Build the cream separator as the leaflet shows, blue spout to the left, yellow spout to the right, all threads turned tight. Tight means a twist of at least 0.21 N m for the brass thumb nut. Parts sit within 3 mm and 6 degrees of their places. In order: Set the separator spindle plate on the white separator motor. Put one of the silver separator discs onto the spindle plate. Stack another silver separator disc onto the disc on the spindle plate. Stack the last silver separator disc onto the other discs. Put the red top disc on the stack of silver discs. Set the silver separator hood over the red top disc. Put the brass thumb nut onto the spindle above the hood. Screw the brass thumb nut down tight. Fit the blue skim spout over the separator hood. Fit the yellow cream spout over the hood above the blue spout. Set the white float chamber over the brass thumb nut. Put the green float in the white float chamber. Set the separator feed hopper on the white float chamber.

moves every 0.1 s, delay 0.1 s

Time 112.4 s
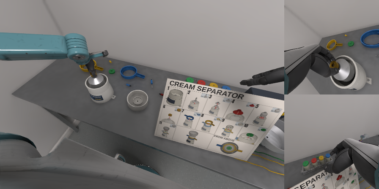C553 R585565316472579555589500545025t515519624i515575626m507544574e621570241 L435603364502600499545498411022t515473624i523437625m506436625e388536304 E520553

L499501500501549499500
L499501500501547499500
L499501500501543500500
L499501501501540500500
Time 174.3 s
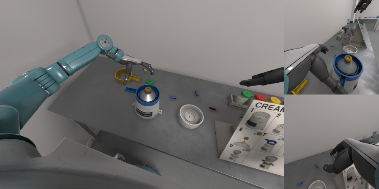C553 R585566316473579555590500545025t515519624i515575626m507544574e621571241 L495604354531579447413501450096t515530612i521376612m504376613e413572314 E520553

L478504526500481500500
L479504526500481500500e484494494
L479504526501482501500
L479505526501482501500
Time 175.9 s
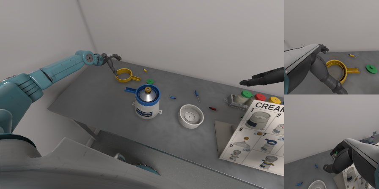C553 R585566316473579555590500545025t515519624i515575626m507544574e621571241 L461623398561579503505500400096t515530612i521376612m504375613e403572307 E520553

L499523508500490501500
L501513504500494501500
L501504501
hold
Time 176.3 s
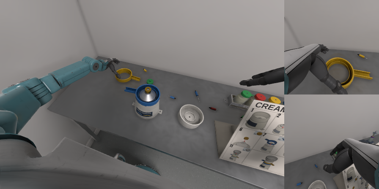C553 R585566316473579555590500545025t515519624i515575626m507544574e621571241 L460632402559580512520500402096t515530612i521376612m504375613e407577307 E520553

hold
L503507501
L507515502500500499500
L510520502
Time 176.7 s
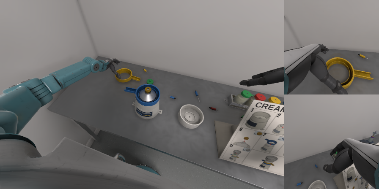C553 R585566316473579555590500545025t515519624i515575626m507544574e621571241 L460633402559580513521500402096t515530612i521376612m504375613e408577308 E520553

L509521501
L507517501
L504512501
L503508501
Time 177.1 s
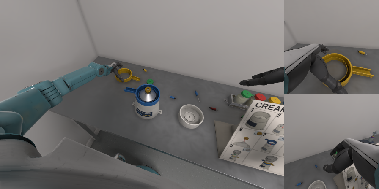C553 R585566316473579555590500545025t515519624i515575626m507544574e621571241 L464641403560579513521500402096t515530612i521376612m504375613e414581309 E520553

L502506501
hold
L500501500
Le499497502
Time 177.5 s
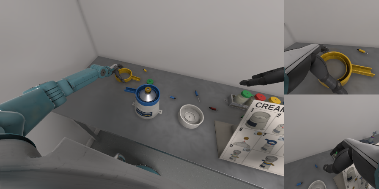C553 R585566316473579555590500545025t515519624i515575626m507544574e621571241 L465643403560579513521500402096t515530612i521376612m504375613e417582309 E520553

Lt500496503i500505504m500505504
L500500500
Li500506504m500505504
Lt500498501i500506504m500505503
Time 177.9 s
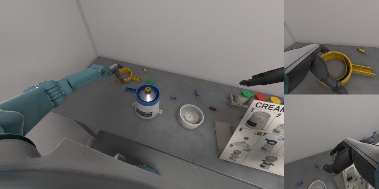C553 R585566316473579555590500545025t515519624i515575626m507544574e621571241 L465644403560579513521500402096t515528614i521380615m504379616e416581310 E520553

Lt500498501i500506504m500505504
Lt500498501i500505503m500505503
Lt500497502i500506503m500505503
Lt500496502i500501500m500505503
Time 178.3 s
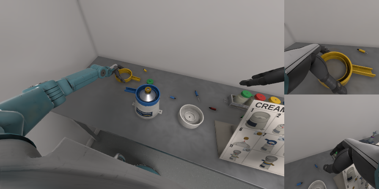C553 R585566316473579555590500545025t515519624i515575626m507544574e621571241 L465644403560579513521500402096t515525616i521386620m504385620e416581310 E520553

Lt500500501m500505503
Lt500502499m500505503
Lt500496502i500504502m500501500
Lt500486504i500508503m500503499
